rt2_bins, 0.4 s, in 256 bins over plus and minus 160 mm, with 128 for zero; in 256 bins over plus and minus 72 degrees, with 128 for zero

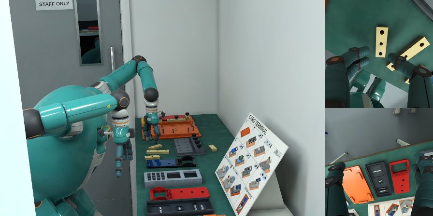R 326 -368 171, 0 1 -100, 0 100 1, 126, tips 0 -75 146, 12 74 147, -12 74 147. L 335 247 50, -3 3 -100, 68 -73 -4, 34, tips 0 26 145, 12 -25 147, -12 -25 147. Base. Camera 640 -1674 720, -12 96 -25, 99 12 -4

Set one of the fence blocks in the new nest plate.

0 128 128 128 128 128 128 0 128 128 128 128 128 128 128 128 128 129 128 122 128 127 128 186 128 128 128 128 128 128 128 128 128 128 128 128
